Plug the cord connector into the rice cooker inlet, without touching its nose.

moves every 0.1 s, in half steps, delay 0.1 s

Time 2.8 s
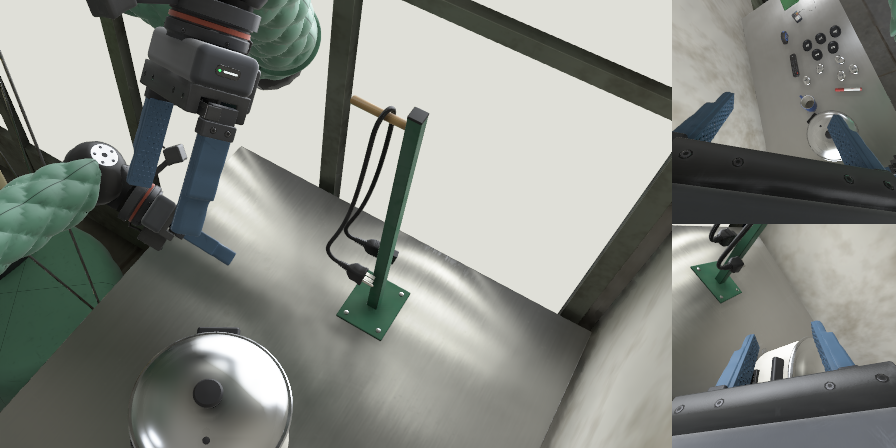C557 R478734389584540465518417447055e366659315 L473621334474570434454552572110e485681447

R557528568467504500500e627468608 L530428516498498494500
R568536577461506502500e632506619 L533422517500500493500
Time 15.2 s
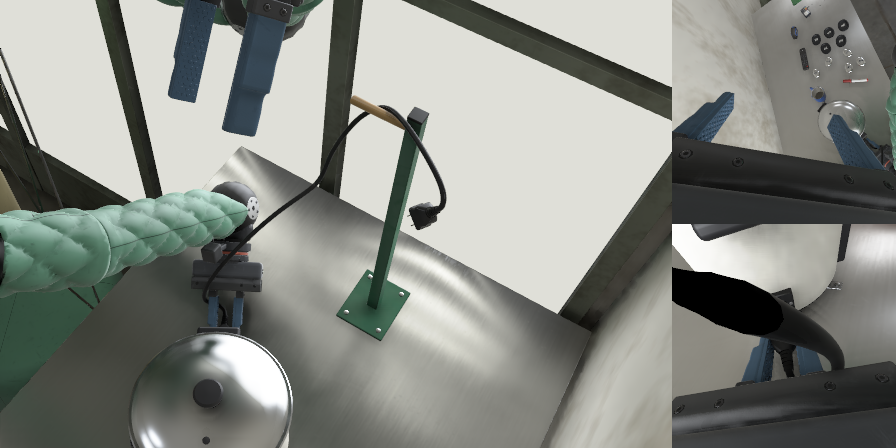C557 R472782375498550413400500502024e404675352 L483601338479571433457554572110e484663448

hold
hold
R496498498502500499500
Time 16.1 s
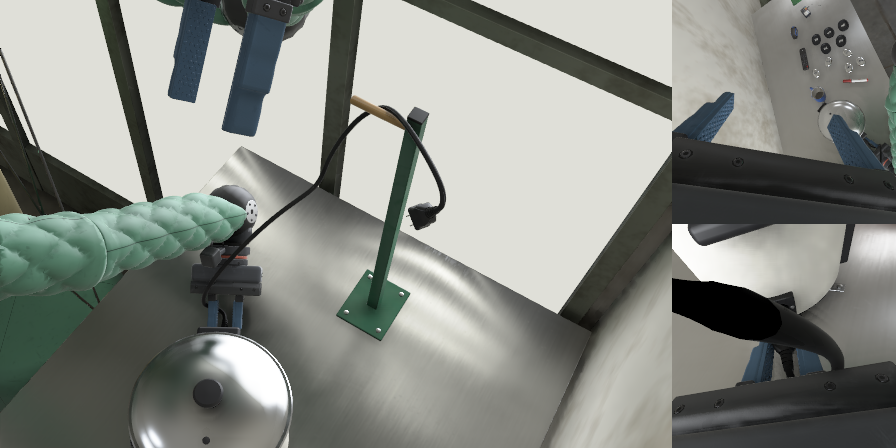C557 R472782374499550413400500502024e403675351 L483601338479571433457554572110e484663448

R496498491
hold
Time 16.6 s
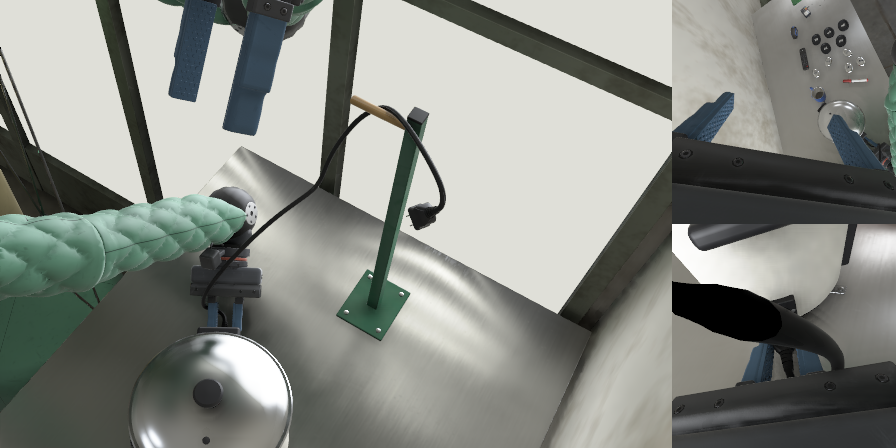C557 R472782373499550413400500501024e402674351 L483601338479571433457554572110e484663448

R497498485
R497498481
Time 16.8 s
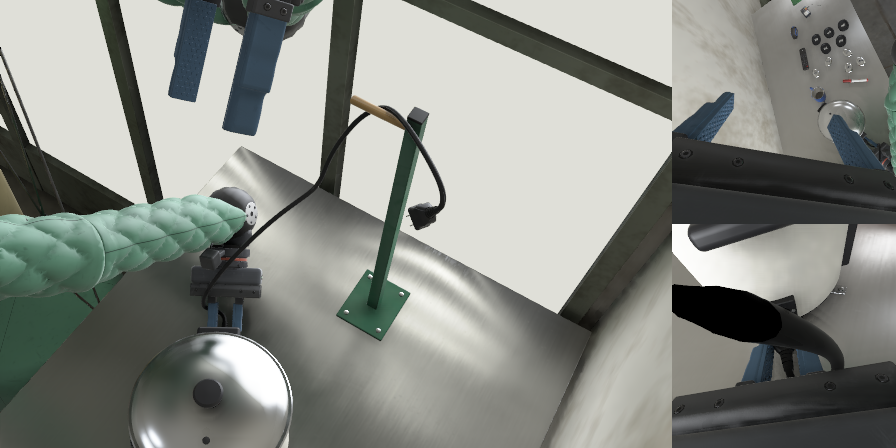C557 R472782372499550414400500501024e402674351 L483601338479571433457554572110e484663448

R498498475
R497500473e498504497
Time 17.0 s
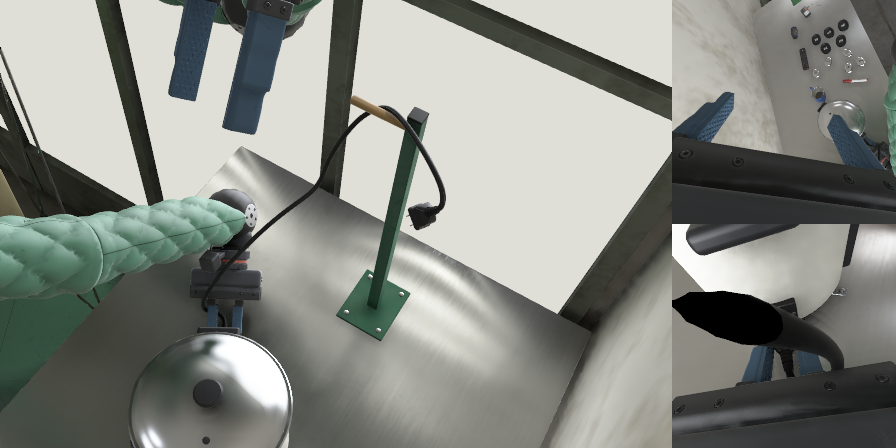C557 R472782371499550414400500501024e402674350 L483601338479571433457554572110e484662447

R497500473
R497500471
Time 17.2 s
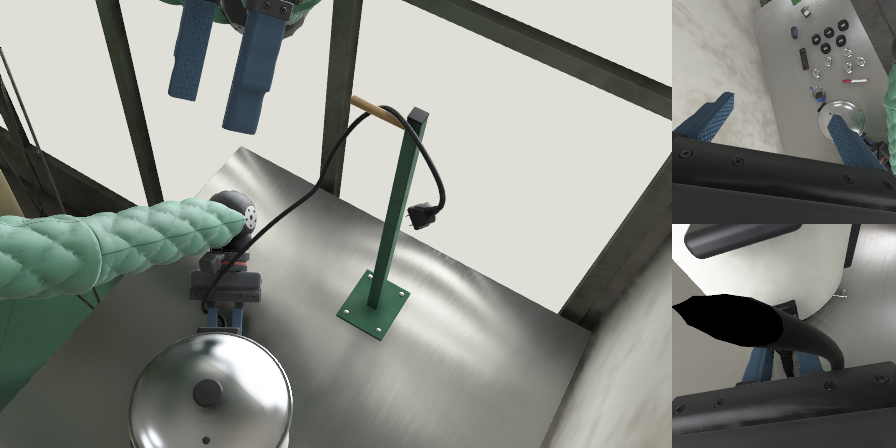C557 R472782371499551414400500501024e402674350 L483601338479571433457554572110e484662448

R498500465
R498500465 L495498496
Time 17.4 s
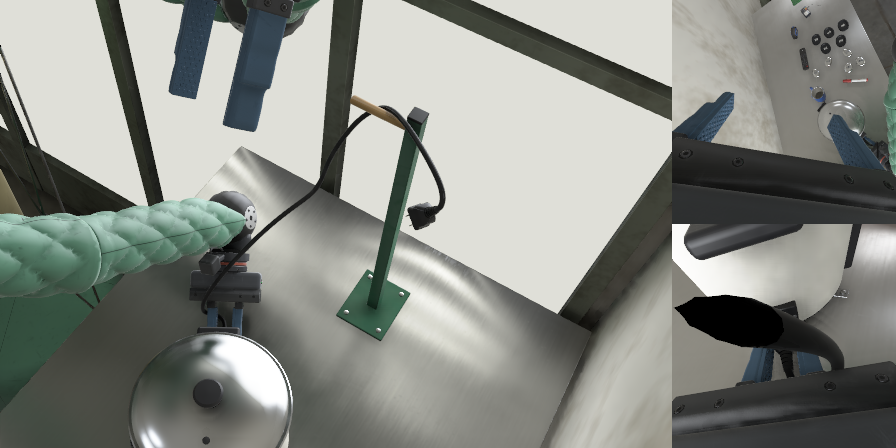C557 R472782370499551414400500501024e402673350 L483601338479571433457554572110e484662448

hold
R496498476 L494498494
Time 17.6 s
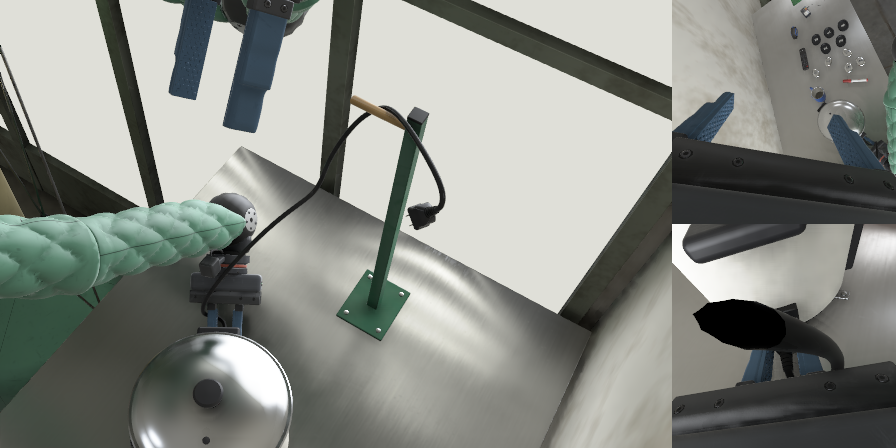C557 R472782369499551414400500501024e401673349 L483601338479571433457554572110e484662447

R497498485 L496498498
R496498491
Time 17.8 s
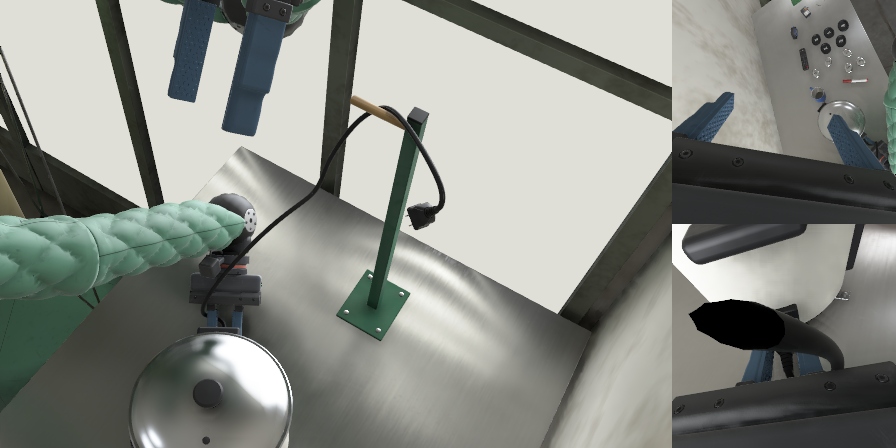C557 R472782369499551414400500501024e401673349 L483601337479571433457554572110e483662447

R496498498
R496498501
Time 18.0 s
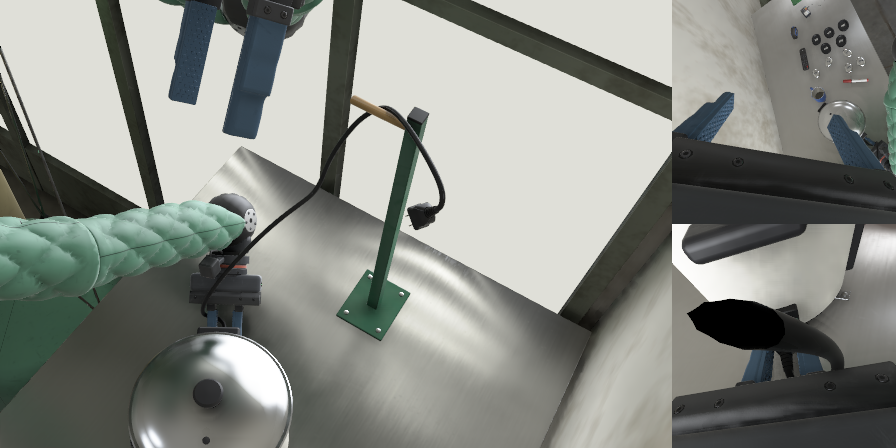C557 R472782369499551414400500501024e401673349 L483601337479571433457554572110e484662447

R495498503 L494496502
hold
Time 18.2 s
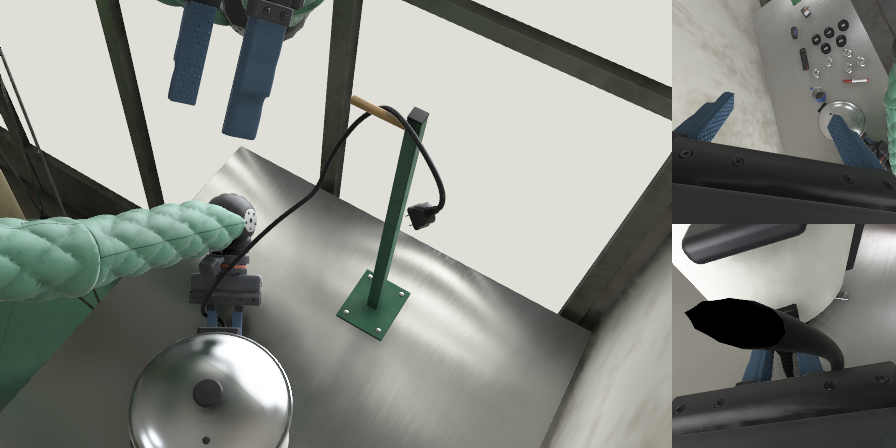C557 R472782369499551414400500501024e401673349 L483601337479571433457554572110e484662447

R496498505 L495496503
hold
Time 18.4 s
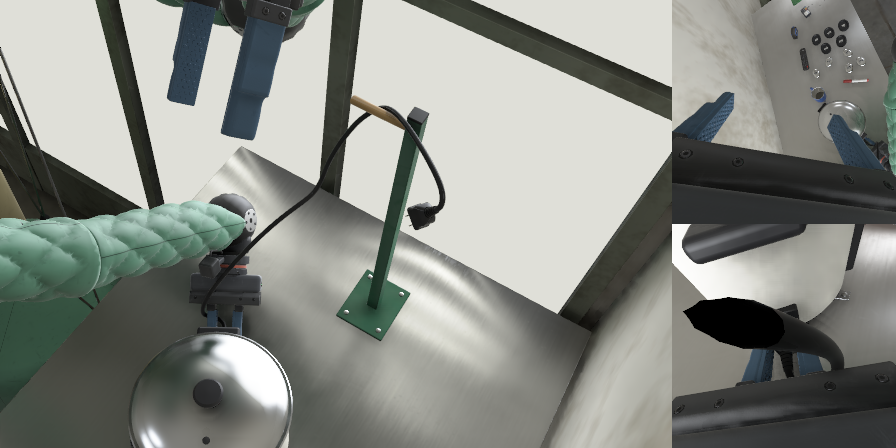C557 R472782369499550414400500501024e401673349 L483601337479571433457554572110e484663447

hold
R496498501 L494496499
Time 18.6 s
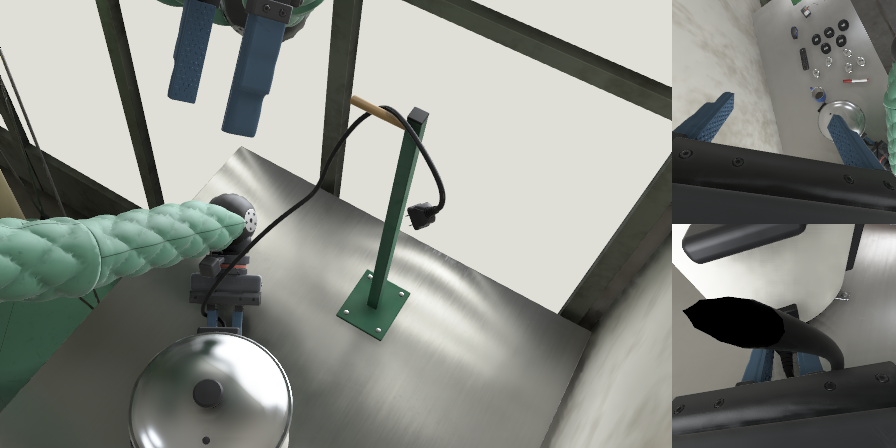C557 R472782369499550414400500501024e401673349 L483601338479571433457554572110e484663448

R496498498499502498510
R496498498499502498505 L494496499
hold
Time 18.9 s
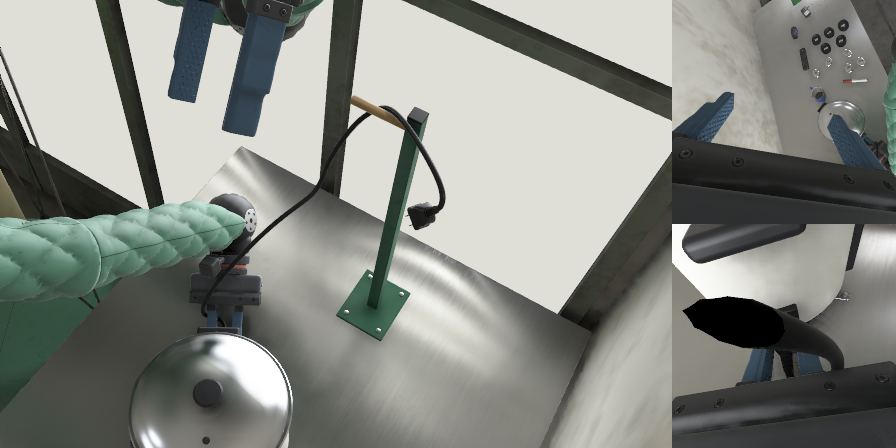C557 R472782369499550413400500501024e402673350 L483601338479571433457554572110e484663448

L494496499
R496498501502500499504
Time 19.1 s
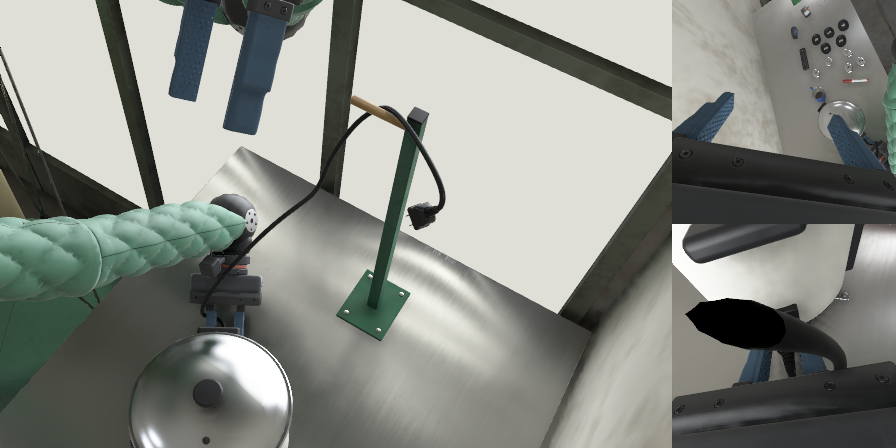C557 R472782369499550413400501502029e402673350 L483601338479571433457554572110e484662448

R496494505
R497490509500500500504
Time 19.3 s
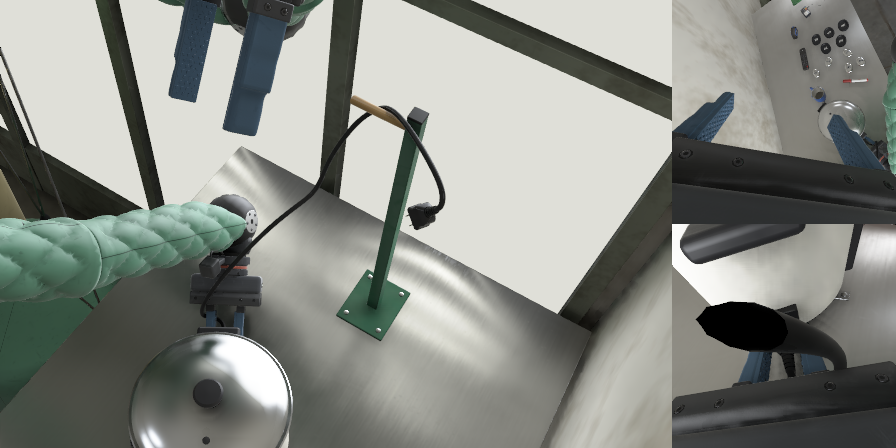C557 R472782369499550414400501502031e401673349 L483601338479571433457554572110e484662448

R495484518
R497478528500498500504
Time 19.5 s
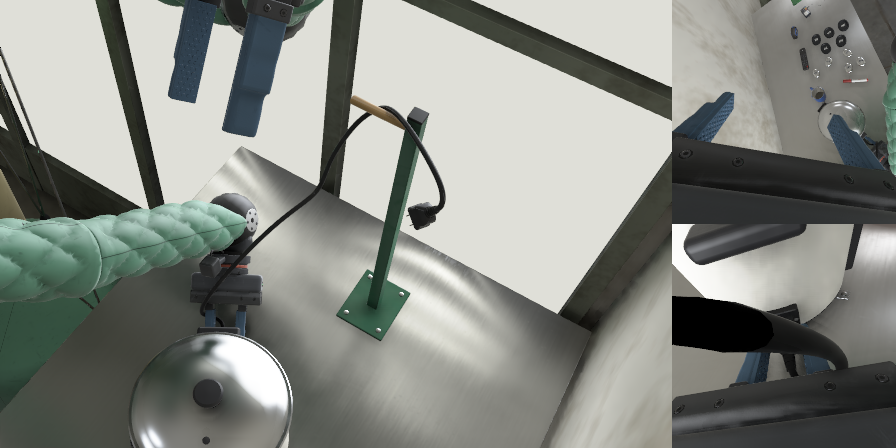C557 R472781370498550414400501503033e402673350 L483601338479571433457554572110e484662448

R497470543
R498460559500498500507
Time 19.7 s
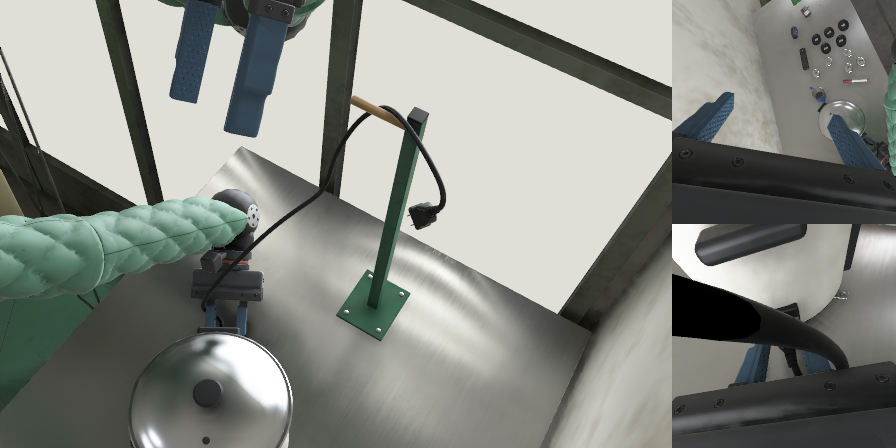C557 R473780371498550413400501502034e402672350 L483601338479571433457554572110e484662448

R504448582500496500500
R509438600503494501510 L492494506
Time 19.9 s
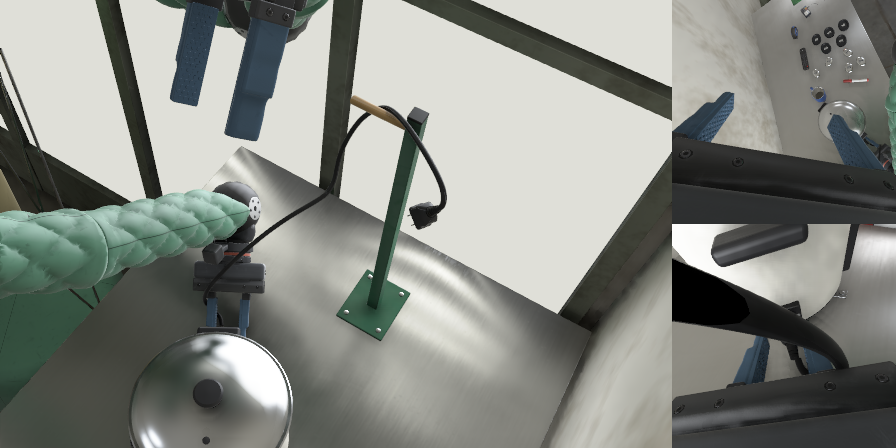C557 R474777376499549413400501502038e404670354 L483601337479571433457554572110e484662448

R513436607503492501500e531484554
R517442602501492502510e532486558
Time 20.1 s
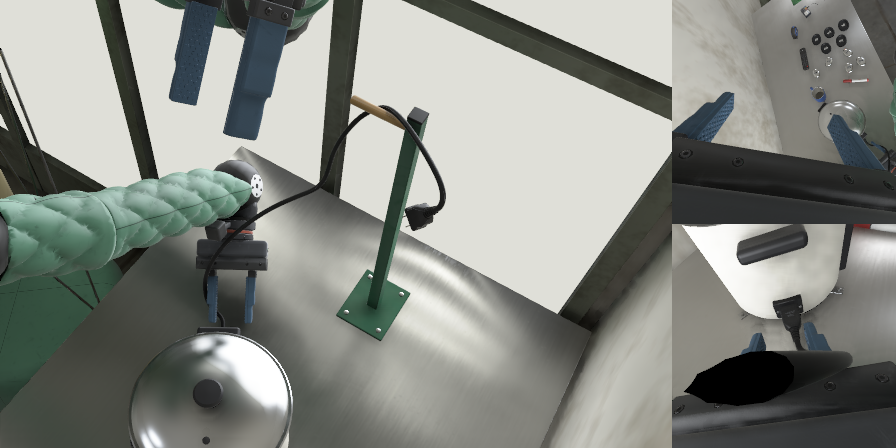C557 R475772383501550413400502500047e406669356 L483601337479571433457554572110e484662448

R520452585501492502500e527492552
R518462570501494502504e523498545 L501502490
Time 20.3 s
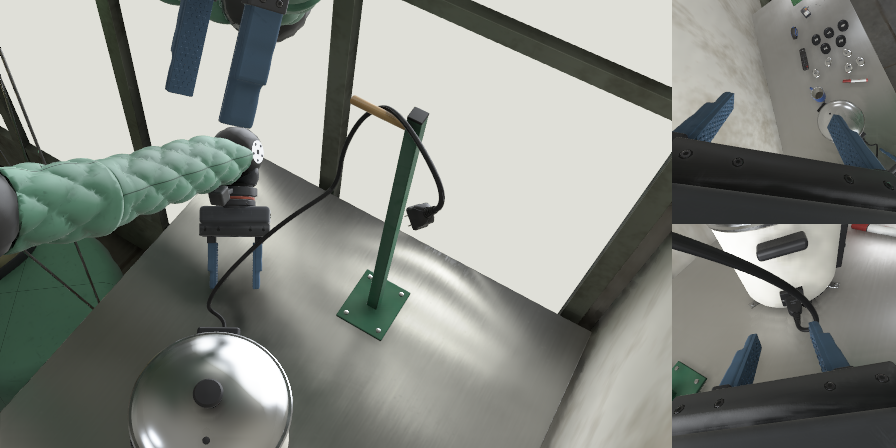C557 R476766395504550413400501497057e409666362 L482600339479571433457555572110e484663448

R510470551500496500500e517494537
R504478538e512502526
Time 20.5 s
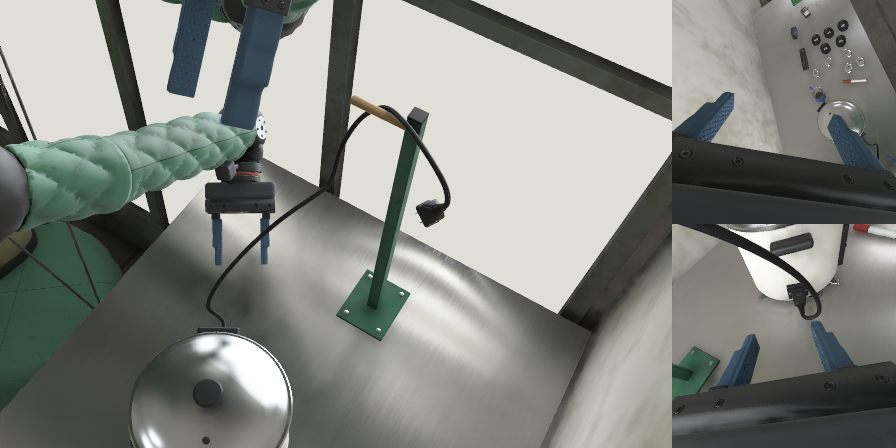C557 R479761404505550414400501494061e412664369 L483601338479571433457554572110e484662447

R499484520e506504513
R497492509
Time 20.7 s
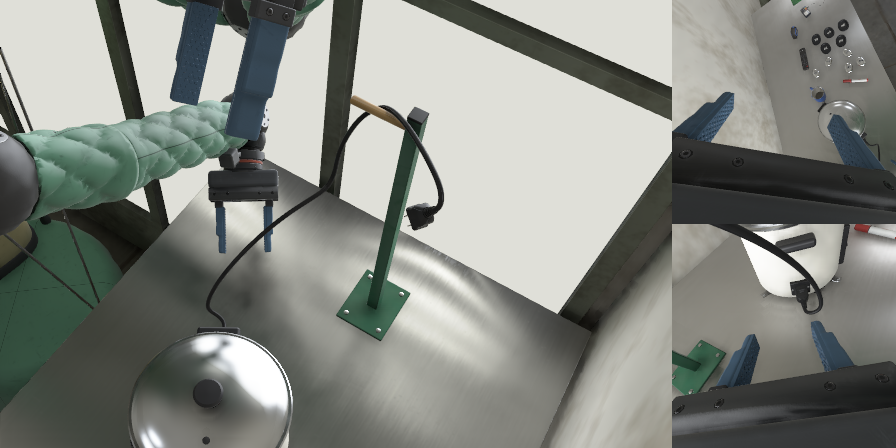C557 R480760407506550414400501494061e412663370 L483601337478571433457554572110e484662447

L492496503
hold
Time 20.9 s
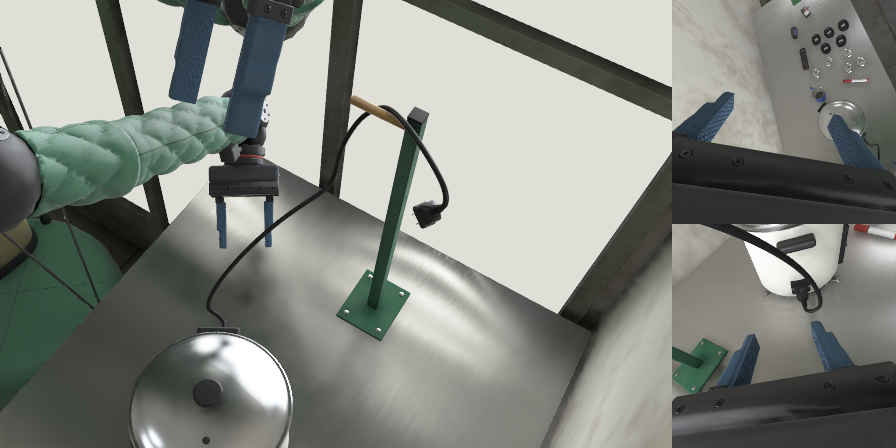C557 R479759408506550414400501493061e412663370 L483601338479571433457554572110e484662447

hold
L496498498
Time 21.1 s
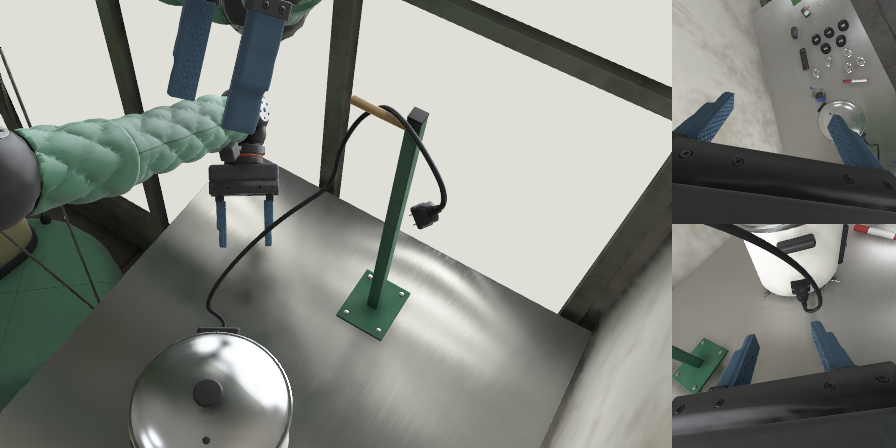C557 R479759408506550414400501493061e412663370 L483601338479571433457554572110e484663447

R497496499
hold
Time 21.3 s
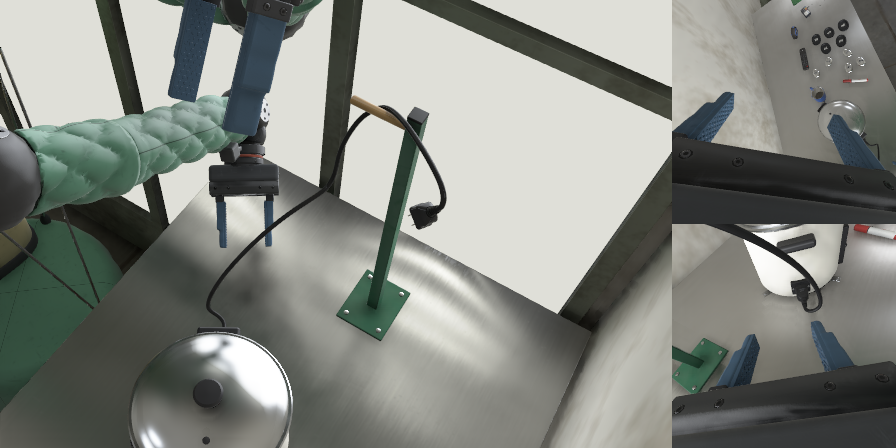C557 R479760407506550414400501493061e412663370 L483601338479571433457554572110e484663447

hold
hold
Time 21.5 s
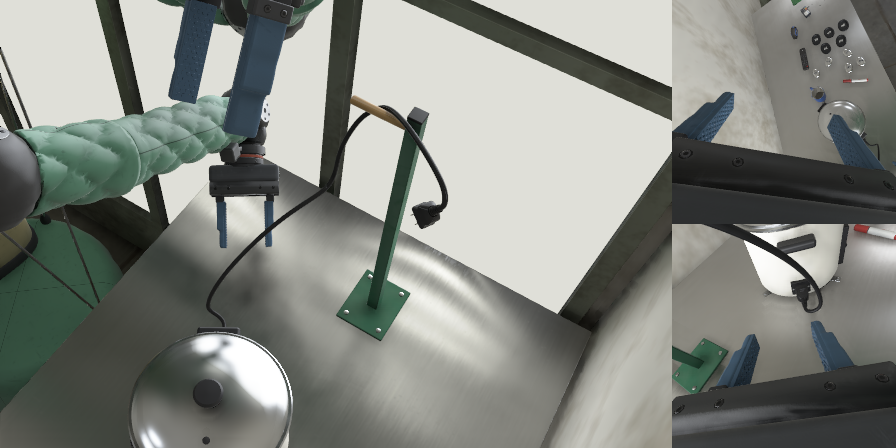C557 R480759407506550414400501494061e412663370 L483601338479571433457554572110e484662447

hold
hold
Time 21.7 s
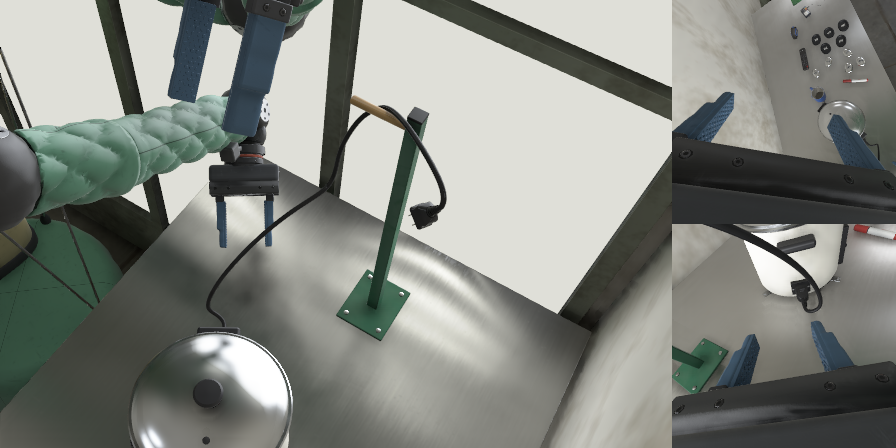C557 R479759407506550414400501494061e412663370 L483601338479571433457554572110e484662447

hold
hold
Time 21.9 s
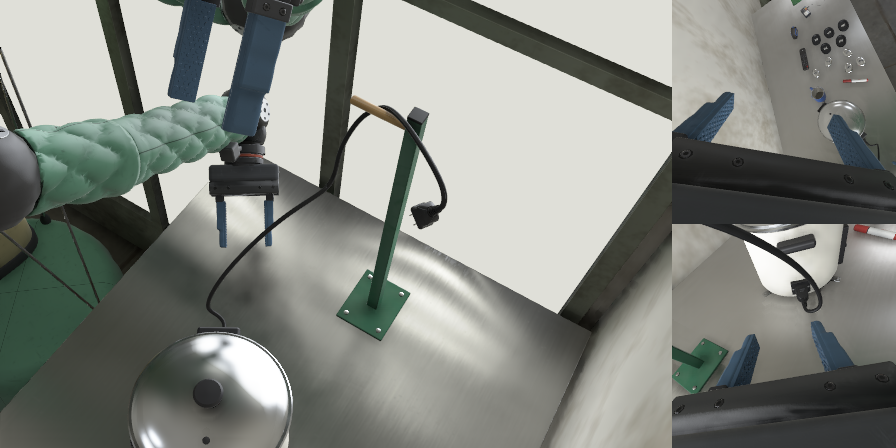C557 R479759407506550414400501493061e412663370 L483601338479571433457554572110e484662447

hold
hold
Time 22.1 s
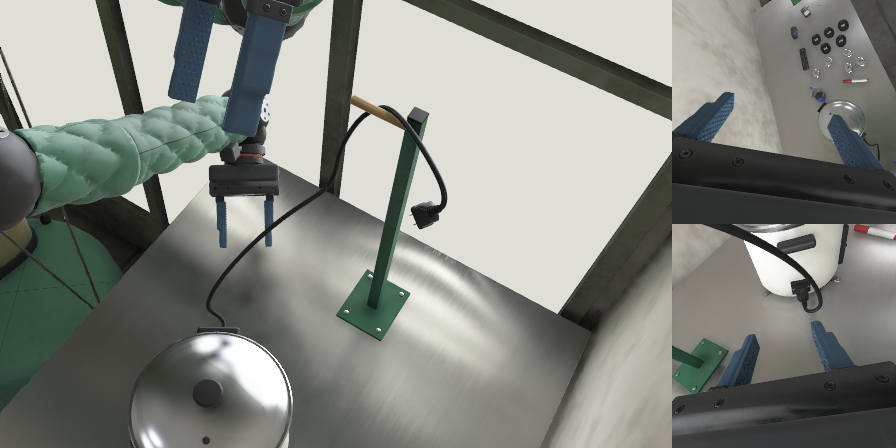C557 R480759407506550414400501494061e412663370 L483601338479571433457554572110e484662447

hold
hold
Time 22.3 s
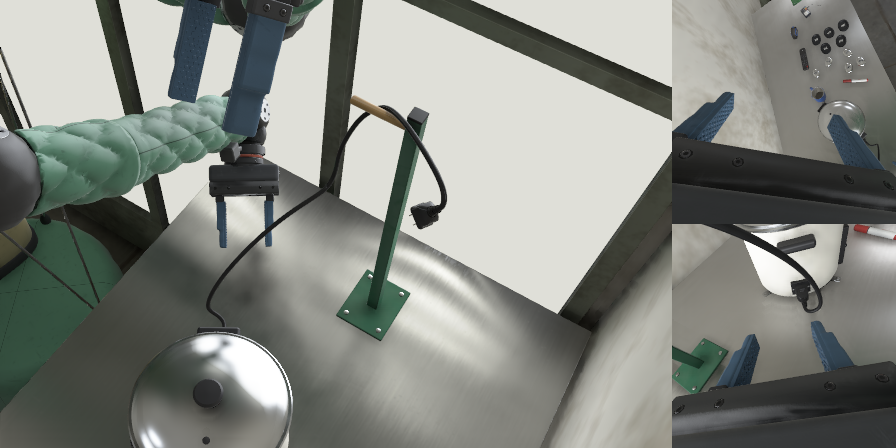C557 R479759407506550414400501494061e412663370 L483601338479571433457554572110e484662447

hold
hold
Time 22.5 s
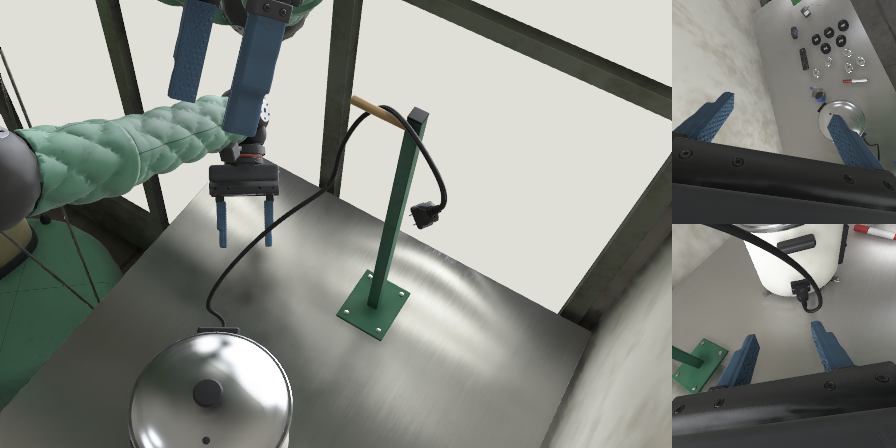C557 R479759407506550414400501494061e412663370 L483601338479571433457554572110e484662447

done
